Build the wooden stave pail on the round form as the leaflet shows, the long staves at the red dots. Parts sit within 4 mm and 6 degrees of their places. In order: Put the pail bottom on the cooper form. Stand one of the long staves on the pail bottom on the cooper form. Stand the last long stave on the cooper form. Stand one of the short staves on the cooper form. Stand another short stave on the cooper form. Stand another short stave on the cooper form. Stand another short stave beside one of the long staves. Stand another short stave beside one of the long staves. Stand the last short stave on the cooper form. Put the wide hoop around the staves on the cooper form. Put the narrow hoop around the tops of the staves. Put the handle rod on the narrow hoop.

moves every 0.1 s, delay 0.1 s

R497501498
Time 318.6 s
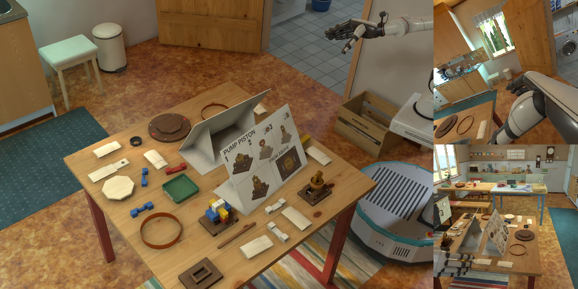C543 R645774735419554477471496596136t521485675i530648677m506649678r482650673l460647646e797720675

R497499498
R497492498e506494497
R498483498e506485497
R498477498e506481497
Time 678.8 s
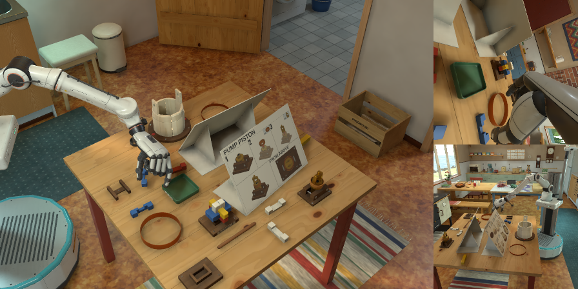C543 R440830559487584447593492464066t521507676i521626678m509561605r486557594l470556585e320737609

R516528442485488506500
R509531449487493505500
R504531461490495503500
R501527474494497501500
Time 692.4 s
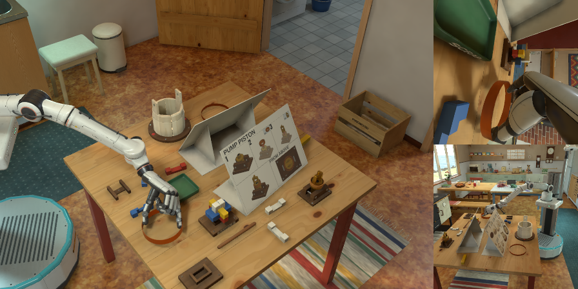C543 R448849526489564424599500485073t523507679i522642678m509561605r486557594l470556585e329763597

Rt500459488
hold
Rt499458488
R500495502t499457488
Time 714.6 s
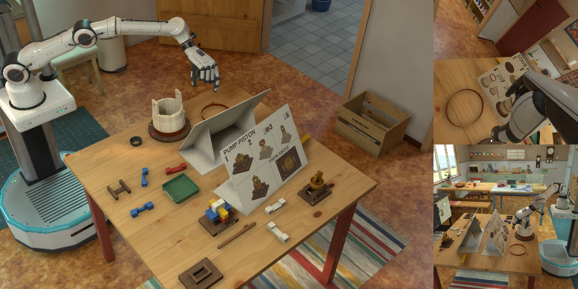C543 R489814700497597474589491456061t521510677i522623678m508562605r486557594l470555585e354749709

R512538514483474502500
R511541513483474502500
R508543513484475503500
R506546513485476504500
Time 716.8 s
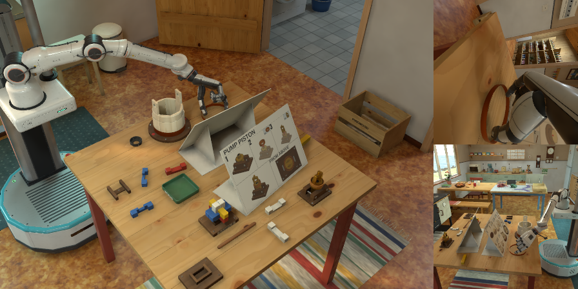C543 R501856709524573436593500536061t521510677i522623678m508562605r486557594l470555585e359769714

R495506499
R495505499
R496505500
R496499499
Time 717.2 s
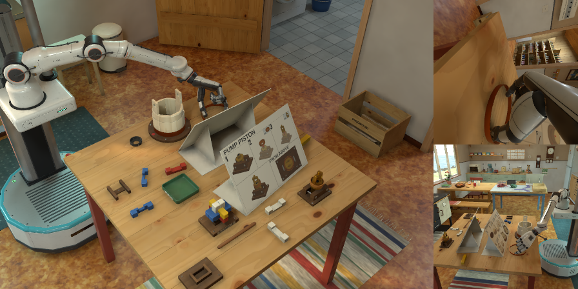C543 R501858709525573436593500536061t521510677i521623678m508562605r486557594l470555585e359770714

hold
R496499499t501500500
hold
hold
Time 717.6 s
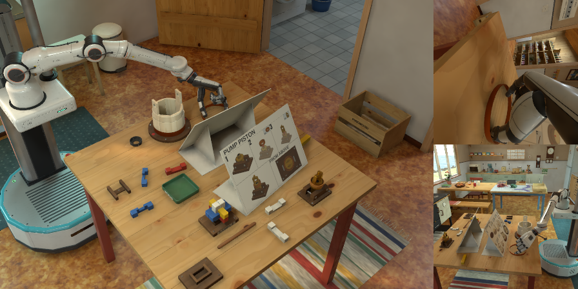C543 R501858709525573436593500536061t521510677i522623678m508562605r486557594l470555585e359769714

hold
Rt500494500i500506500
Rt500488500i500512500
Rt500484500i500516500
Rt500483499
R496500500t500479497i500515498
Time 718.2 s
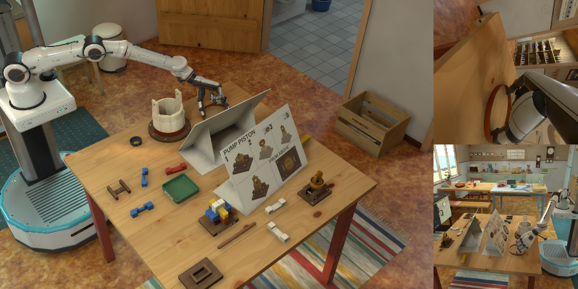C543 R501858709525573436593500536072t521503677i522631679m508562605r486557594l470555585e359769714

Rt500477495i500523494
Rt500475493i500528492
Rt500472492i500532490
Rt500469491i500534488
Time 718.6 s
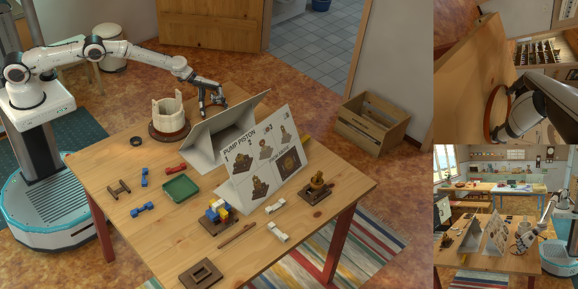C543 R501857709525573436593500536073t522502679i522630681m508562605r486557594l470555585e359769714

Rt500467490i500536487
Rt501466490i500537486
Ri500538485
Rt502463489i500541483
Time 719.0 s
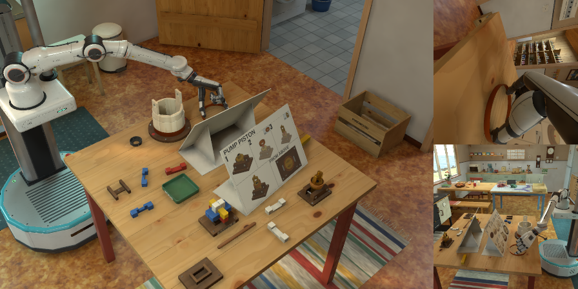C543 R500857709525573436593500536072t521504678i522633681m508562605r486557594l470555585e359769714

Rt503462489i500543481
Rt503461489i500545480
Rt503459488i500547478
Rt503457487i499549477
Rt503455486
Rt504453485i499548477
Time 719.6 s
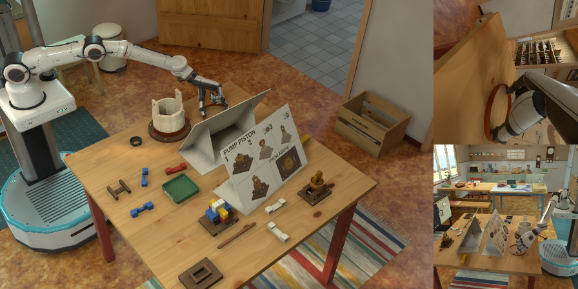C543 R500857709524573436593501536071t522505679i522634680m508562605r486557594l470555585e359769714

Rt504451484
Rt504450482
Rt504448481
Rt504446479
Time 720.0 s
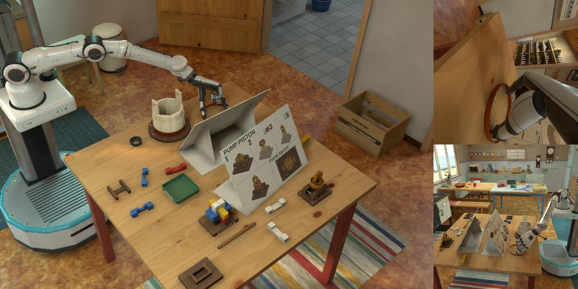C543 R500857709524573436593501536071t523505680i522634680m508562605r486557594l470555585e359769714

Rt504444478
Rt504443477
hold
Rt504444477
Rt503444477
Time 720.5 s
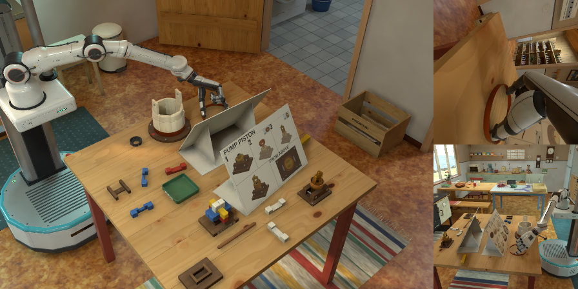C543 R501857709525573436593501536072t523503680i522632681m508562605r486557594l470555585e359769714

Rt501445477
Rt503446477
hold
Rt504446477
hold
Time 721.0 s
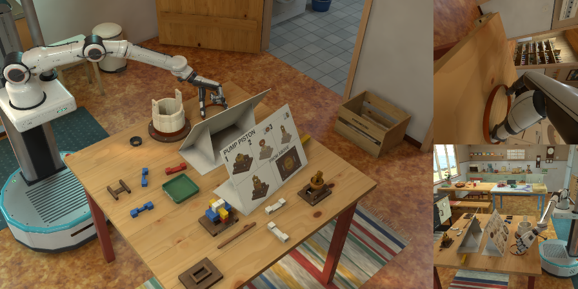C543 R501857709525573436593500536074t523500679i522629681m508562605r486557594l470555585e359769714

hold
hold
hold
Rt503447477
hold
hold
Rt502448477
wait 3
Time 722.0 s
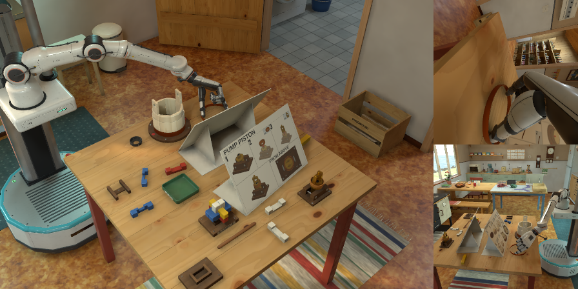C543 R501857709525573436593500536074t524500679i522629681m508562605r486557594l470555585e359769714

Rt502448477
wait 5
Ri500554476
Rt501448477
hold
hold
hold
Rt500448477
Rt501448477
R496500499
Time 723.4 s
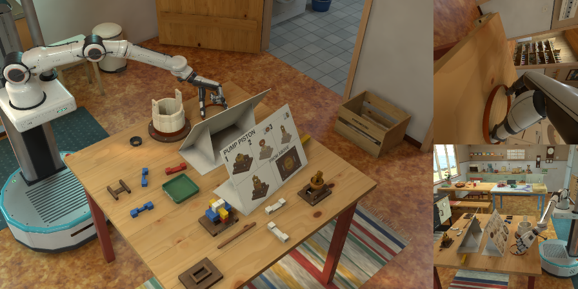C543 R501857709525573436593500536074t523500679i522628681m508562605r486557594l470555585e359769714

hold
Rt500448477
hold
Rt499448477
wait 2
R496499500t499449477
R496496500
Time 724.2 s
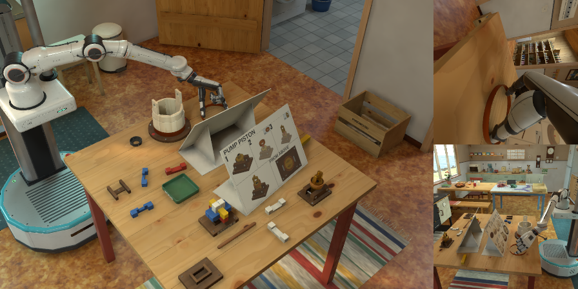C543 R501857709525573436593500536074t523500679i522629681m508562605r486557594l470555585e359769714

R497491500
R497484500t498449477
R497480500
R496483500
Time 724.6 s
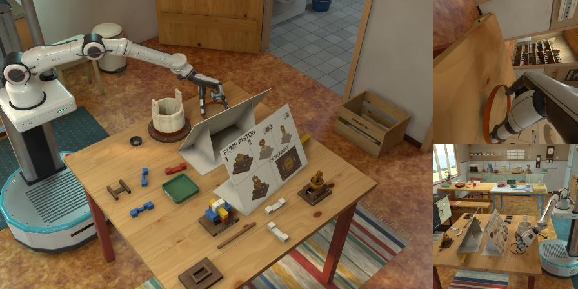C543 R501853709525573436593500536074t522499679i522628681m508562605r486557594l470555585e359767714

R495490499i499554476
R496494499
hold
Rt498449477
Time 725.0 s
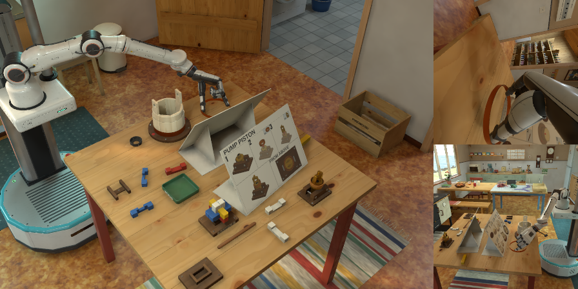C543 R501849709525573436593500536074t522499679i522628681m508562605r486557594l470555585e358763714

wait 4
Rt499449477
hold
Rt500450477
hold
Rt500450478
hold
hold
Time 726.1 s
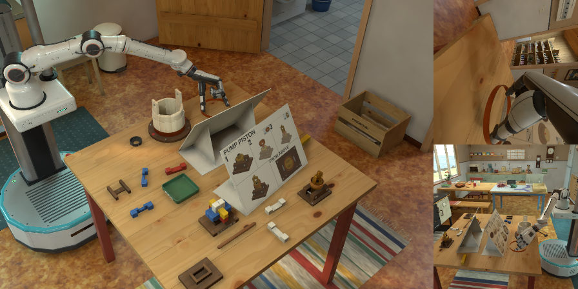C543 R501849709525573436593500536074t522499679i522628681m508562605r486557594l470555585e358763714

Rt499450478i499554476
hold
hold
Rt499451478
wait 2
R497492498t500452479
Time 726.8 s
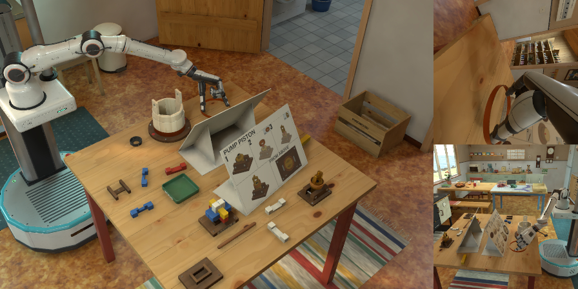C543 R501849709525573436593500536075t522499679i522628681m508562605r486557594l470555585e358763714

R498481495499499500500
R498465490498500500500
R496453486498503499500t500452479
R491441483500508499500
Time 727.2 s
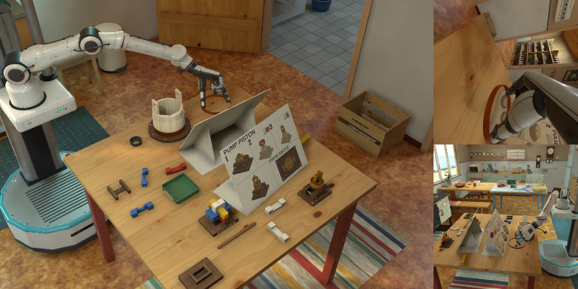C543 R501838706525572435593500536074t522499679i522628681m508562605r486557594l470555585e357759713

R485435480502513499500
R477435480504519498500
R470437480504523498500
R462445481503525499500t499452480
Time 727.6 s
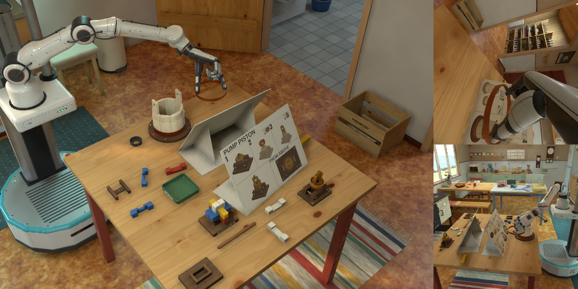C543 R494810697513574434599496515074t522499679i522628681m508562605r486557594l470555585e352745711

R455453480501527499500t499453480
R448469480500527501500
R443483479499528502500
R441500480498528504500
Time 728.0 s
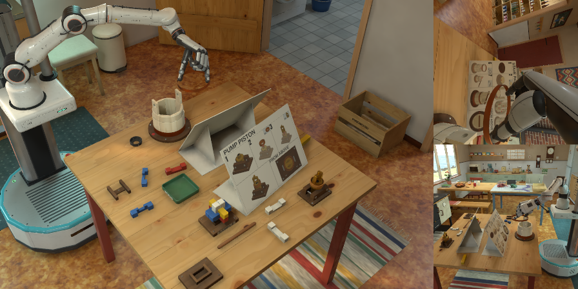C543 R473793688490577437597494477074t522500679i522629681m508562605r486557594l470555585e345733711

R442513482498527505500
R451521486497522505500
R464522490497515505500
R478518495498509504500t500453481
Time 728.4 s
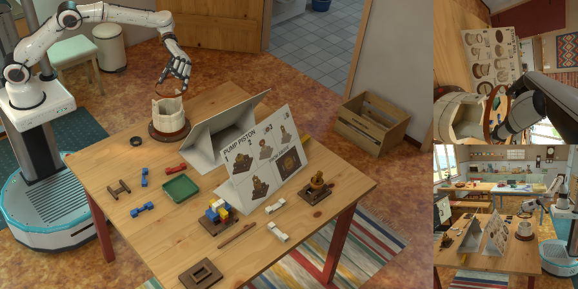C543 R450798681466575443584497446074t522500679i522629681m508562605r486557594l470555585e341727711

R489512498499505502500
R495506500t500453481
Rt499454482
Rt498453481
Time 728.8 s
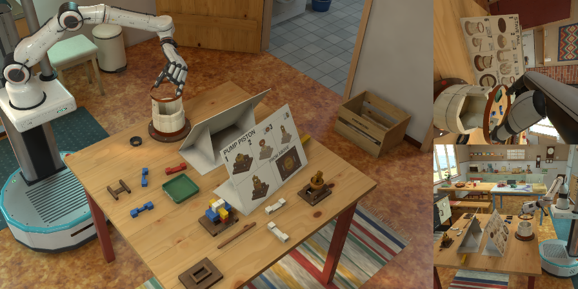C543 R446803681461574445580498440074t523501679i522629681m508562605r486557594l470555585e341728711

Rt498454482
hold
hold
Rt500454481i500553476
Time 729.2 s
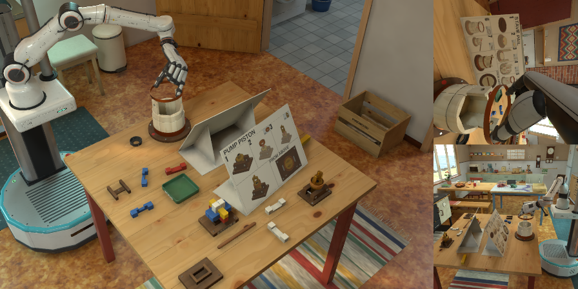C543 R446803681461574445580498440073t521501679i522630681m508562605r486557594l470555585e342729711

Rt500453481
Rt497454482
Rt498454482
Rt494454481
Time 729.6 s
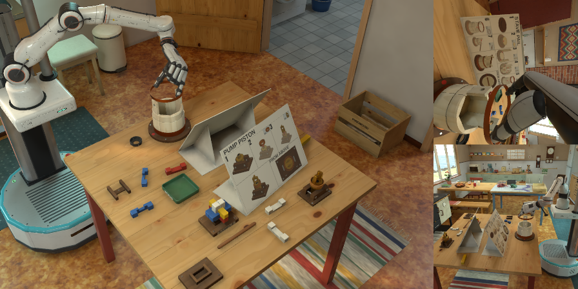C543 R446803681461574445580498440074t521501679i522630681m508562605r486557594l470555585e342729711

Rt498454481
Rt499453481
Rt499453481
Rt500453481
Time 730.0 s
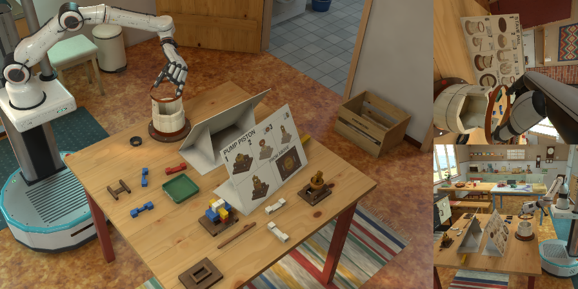C543 R446803681461574445580498440074t519501679i522629681m508562605r486557594l470555585e342729711

Rt501453481
Rt502453481i499553476
Rt502453481
Rt502453481
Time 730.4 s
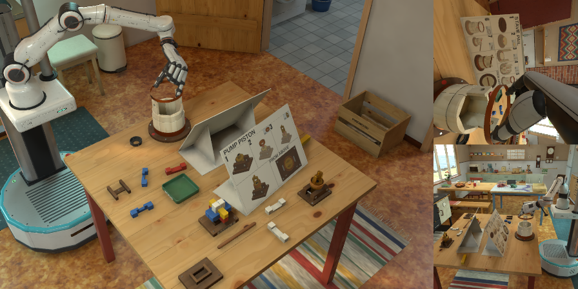C543 R446803681461574445580498440074t521501679i522629681m508562605r486557594l470555585e342729711

hold
Rt501453481
Rt501453481
Rt501453481
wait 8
Rt500453481
Rt499453481
hold
hold
Rt498453481
hold
hold
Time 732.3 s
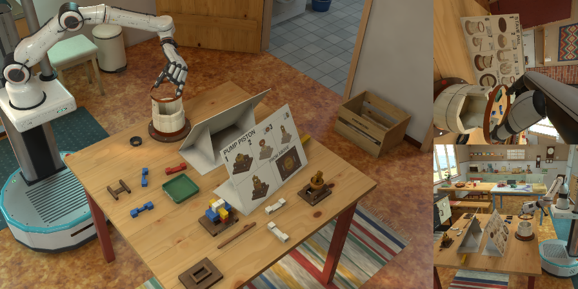C543 R446803681461574445580498440074t523501679i522630681m508562605r486557594l470555585e342729711

hold
Rt498454481
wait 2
Rt501454481
Rt498454482
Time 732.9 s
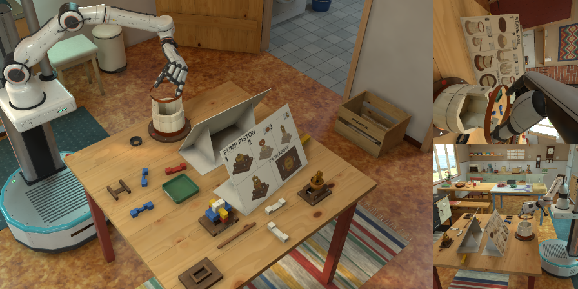C543 R446803681461574445580498440074t521500679i522629681m508562605r486557594l470555585e342729711

hold
R498501500500500501500t498454482
R497503501t503453482i500553476
R497507502499500502500
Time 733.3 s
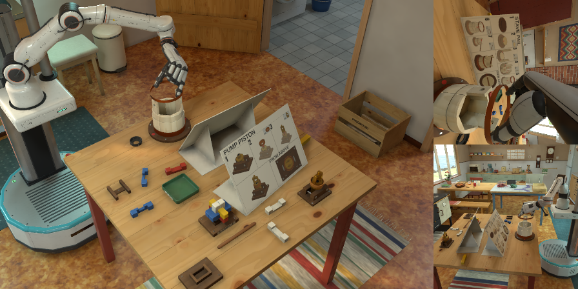C543 R446803681460573445580499440073t521501679i522630681m508562605r486557594l470555585e342729711

R498512502t503452481
R498516501
R497519500t500451481
R498521500t500451480i499553476
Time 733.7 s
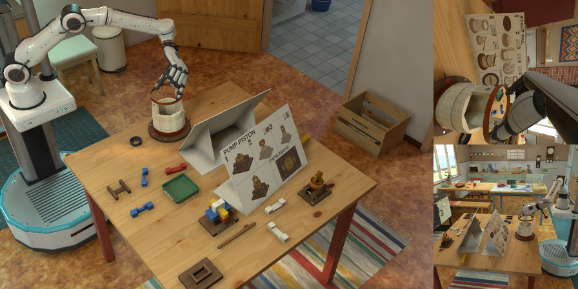C543 R446808681459572444580500440074t524501679i522629681m508562605r486557594l470555585e344731712

R498524500
R498523500t500450479
R498519500t500449478
R497516501t502448478
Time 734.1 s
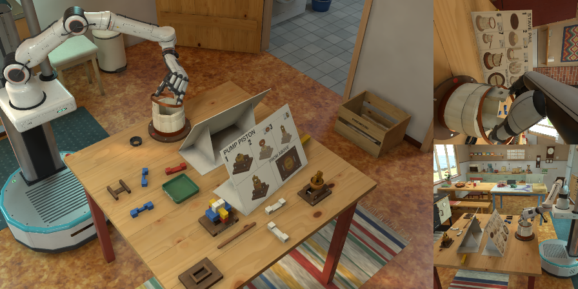C543 R446817681459572444580500440074t521500679i521629681m508562605r486557594l470555585e346734712

R496518500t506448477
R495519499t506478494i503523493
R495517499t507489497i504513496
Rt504493498i503510497
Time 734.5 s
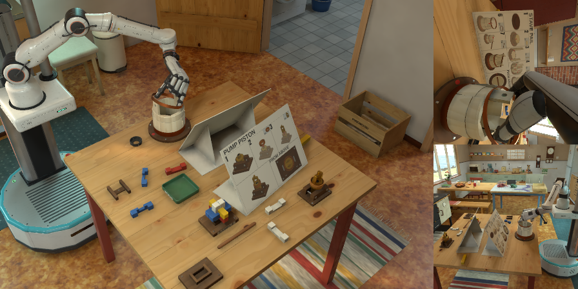C543 R446821681459572444580500440075t517499679i518629681m509561605r486557594l470555585e347736712

R497501500t501495498i501505498
Rt500498498i500506497
Rt500500499
Ri500510498
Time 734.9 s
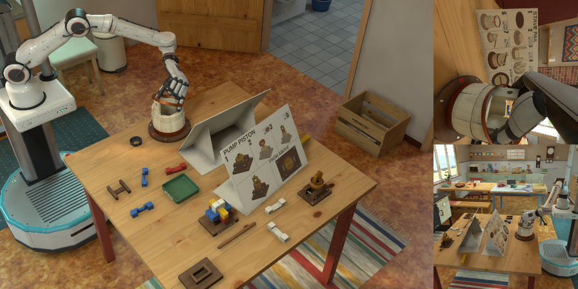C543 R445823681459572444580500440075t522499678i522630681m508561605r486557594l470555585e347736712

Rt499509500i500495500m500500497r500500497l500500498
Rt500519500i501481500m501500495r500500496l501500496
Rr500500496
Rt499486498i499513497m500500503r500500502l500500502
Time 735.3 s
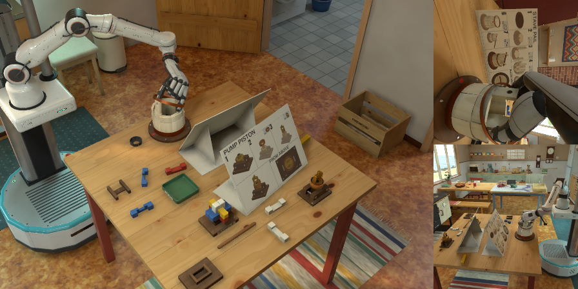C543 R446823681459572444580500440058t522512678i522622681m509562602r486557591l470556583e347736712

R498499500t499485499i499516498
R498494500t499489499i499509498
R498486500t500499499i500500499
R498476500t500504500i500498500
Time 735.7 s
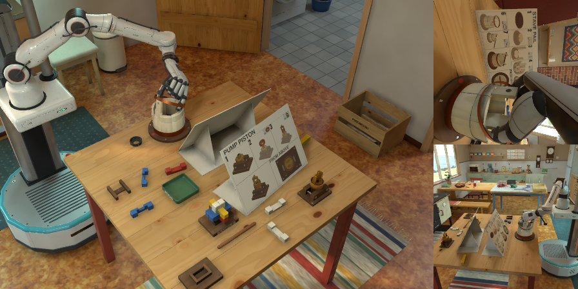C543 R445822681459572444580500440066t521507677i522627679m509561605r486557593l470555584e347736712

R498469501t500499500i500501500
R499472501
R498481500
R498491500
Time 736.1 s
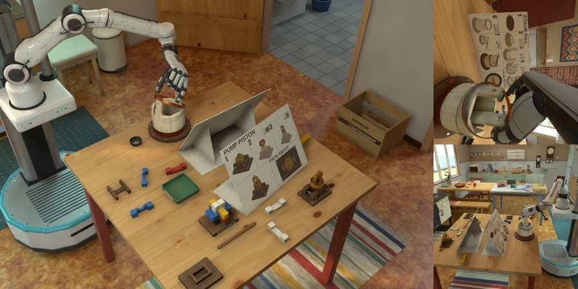C543 R446810681459572444580500441066t521507677i522627678m509562605r486557593l470556584e344732712

R498497500
hold
hold
R499502501t500501500i500499500
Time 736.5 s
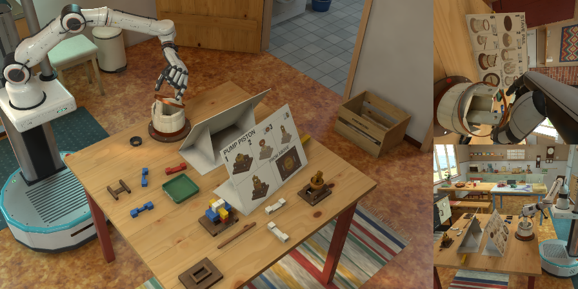C543 R446808681459572444580500440067t521506677i522627678m509562605r486557593l470556584e344731712

R500505502t500503500i500496500
R500507503
R501508504t500503500i500496500
R501508504t500503500i500497500
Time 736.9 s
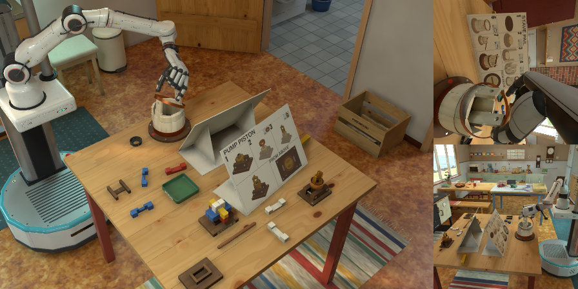C543 R446810682459572444580500440063t521508677i522624678m509562605r486557593l470556584e345733712

R501509503i500497500
R500510502t500511500i500489500m500500497r500501497l500500497
R499512501t500500499i500499500m500501500r500500501l501500500
R498513501t500499500i500503500m500500501l500500501
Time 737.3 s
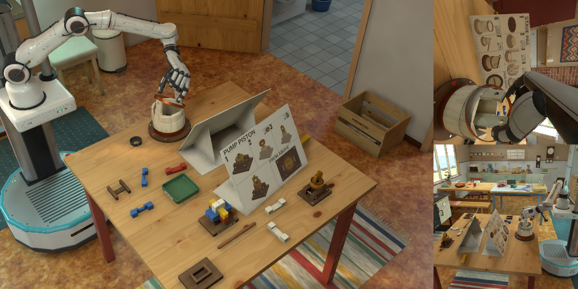C543 R448814683459572444580500440056t521513677i522619678m509562605r486557593l470556584e346736713

R497513501500500500500i500506500
R498511500l500500501
R498508500
R498504500
